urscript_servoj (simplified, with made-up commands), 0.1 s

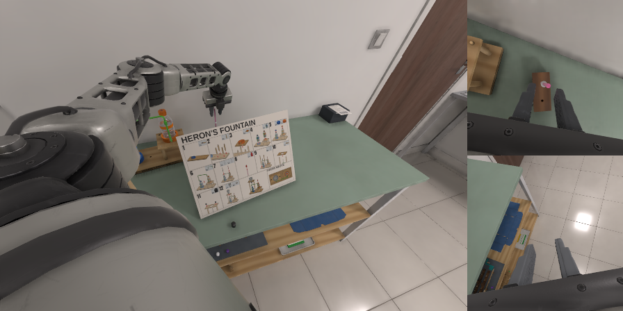R joints 70 78 -44 127 77 -89 45, 430 -320 386, 57 0 -82, 0 -100 0, 31. L joints 86 58 -100 51 74 -68 67, 529 605 192, 14 38 -91, 94 -35 0, 30. Torso joints 477. Base. Head 45 43. Camera 99 58 575, 51 51 -69, 71 -71 0
right: servoj([1.2169, 1.3533, -0.7619, 2.2143, 1.3417, -1.5614, 0.7826])
right: rq_move(182)
left: servoj([1.5090, 1.0191, -1.7447, 0.8824, 1.2979, -1.1903, 1.1769])
left: rq_move(186)
set_torso([0.477])
set_base([0.000, 0.000, 0.0000])
set_head([0.7851, 0.7580])

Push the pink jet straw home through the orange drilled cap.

left: servoj([1.4286, 0.9606, -1.7248, 0.7446, 1.3299, -1.1127, 1.1162])
set_base([0.000, 0.000, 0.0002])
set_head([0.7827, 0.7585])
